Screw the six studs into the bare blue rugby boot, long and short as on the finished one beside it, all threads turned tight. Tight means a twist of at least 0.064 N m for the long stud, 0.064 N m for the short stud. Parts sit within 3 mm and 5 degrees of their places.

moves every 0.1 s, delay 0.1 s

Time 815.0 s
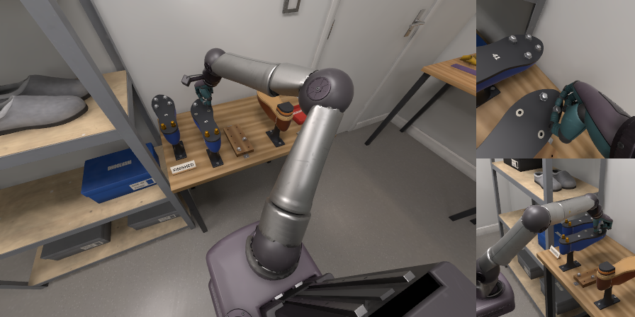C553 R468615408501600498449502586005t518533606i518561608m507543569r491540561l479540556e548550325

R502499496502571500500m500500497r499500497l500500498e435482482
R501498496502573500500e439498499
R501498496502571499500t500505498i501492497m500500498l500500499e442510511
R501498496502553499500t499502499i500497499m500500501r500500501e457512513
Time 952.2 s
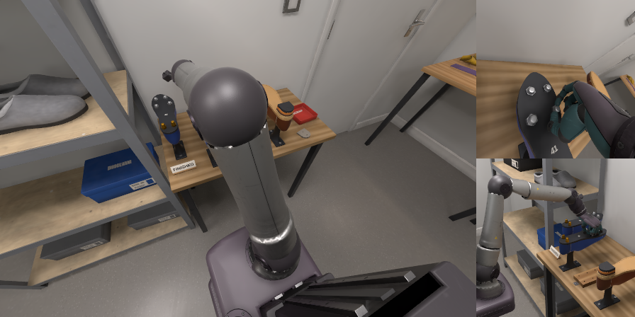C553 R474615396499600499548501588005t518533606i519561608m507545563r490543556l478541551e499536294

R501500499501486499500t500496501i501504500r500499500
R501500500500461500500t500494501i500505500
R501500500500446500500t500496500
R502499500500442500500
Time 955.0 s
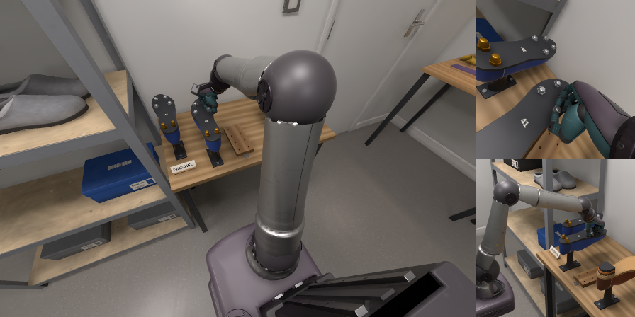C553 R474615397501600499437501578005t515532606i518561608m506543566r491540559l479540554e523533300

R503500500501521500500t504506497i501491496l500500499
Rt503502499i500496499r500500501
R504499500500505500500t502499500i500501500m500500501r500499501l500499501
Rt501497500i500503500
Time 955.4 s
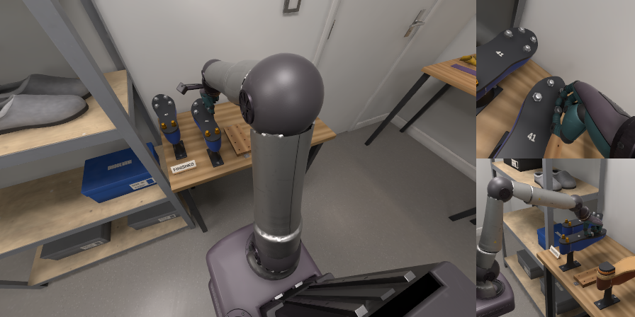C553 R474615397500600500463500593005t513532606i518561608m507543565r491541557l479540552e518532295

Rt500496500i500505500
hold
Rm500500501r500500501
Rt501499500m500500504r500500503l500500502
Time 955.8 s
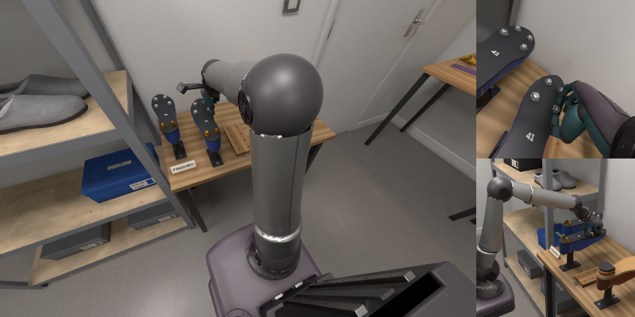C553 R474615397500600500465500594011t514529606i518565608m507543565r491540558l478540553e517532295

Rt502499500m500500505
Rr500500503
R501493500t501500500i499500500l500500502
R501485499r500500502
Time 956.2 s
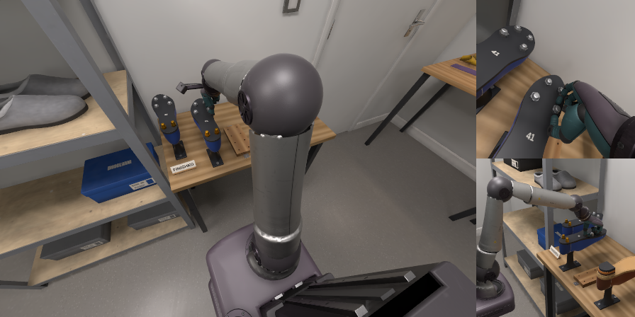C553 R474615397500600500465500594013t515527607i518567608m507543570r491540561l478540555e517532295

R501474499500498500500m500500502
R503465498500495500500t500496500i499504500m500500503r499500502l500500502
R509457494500491500500t499487504i498516505r499500503l501500503
R517451489500488500500t498486507i498517508r500500502l500500502
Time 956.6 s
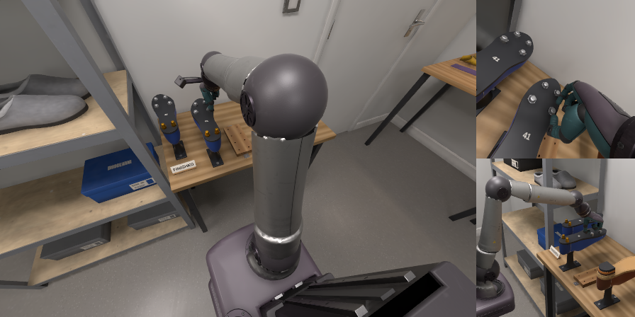C553 R474608397500600500463500593014t516527607i517567608m507543572r491540563l478540557e518531293

R528453482500486500500t498488507r500500502
R537458475500485500500t499493504m500500501l500500501
R542465472500485500500t499496503
R543469471500485501500
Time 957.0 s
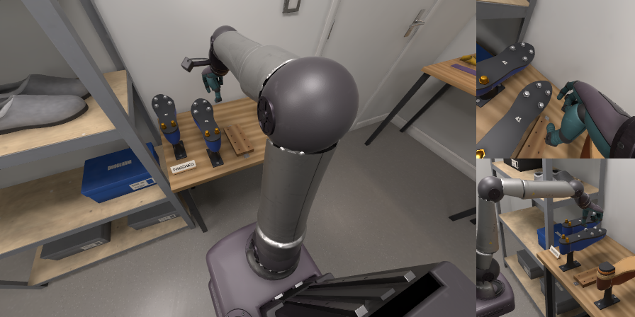C553 R480595393501600500452500588036t514513613i515584616m507543573r490540566l478539559e523529286

R538475474500485501500t501499501
R532480478500485500500
R521486486500489500500
R512492492
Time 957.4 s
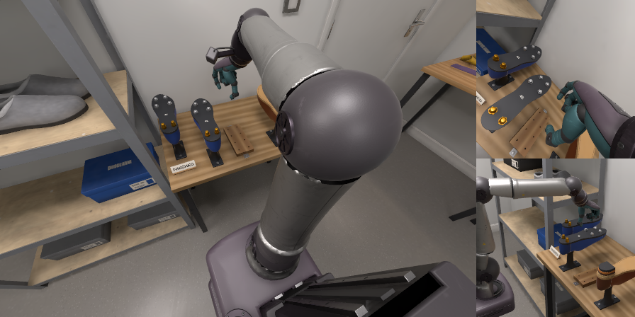C553 R494585384500600501437500578039t515509616i515584616m507543574r490540566l478539560e526528277

hold
hold
hold
hold
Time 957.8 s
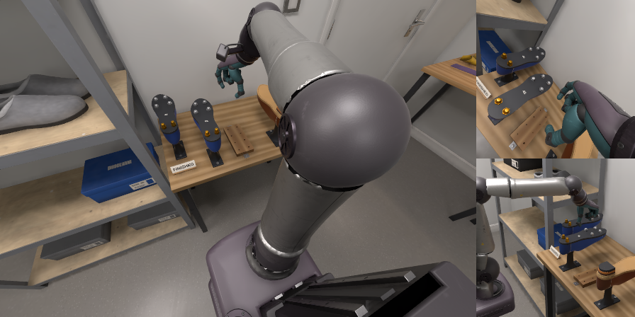C553 R497583382500600500433500574040t515509615i515584616m507543574r490540566l478539560e527528276

hold
hold
hold
hold
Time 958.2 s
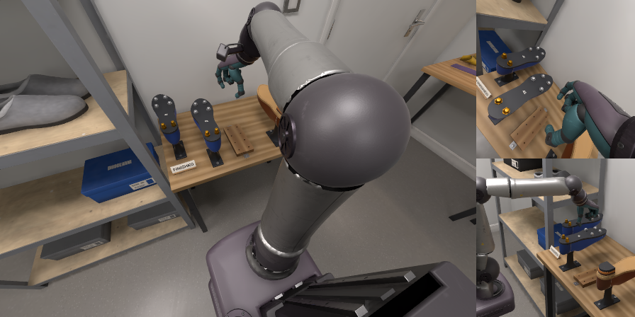C553 R497583382500600500433500574040t515509615i515584616m507543574r490540566l478539560e527528276

hold
hold
hold
hold
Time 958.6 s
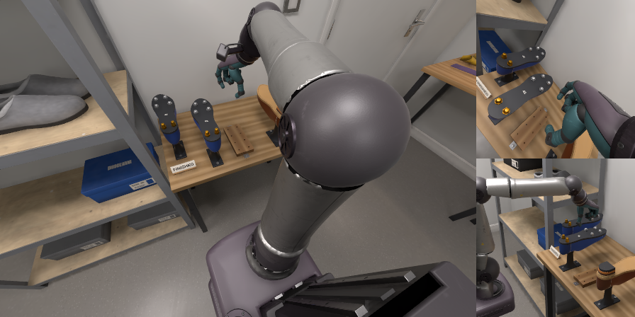C553 R497583382500600500433500574040t515509615i515584616m507543574r490540566l478539560e527528276

done
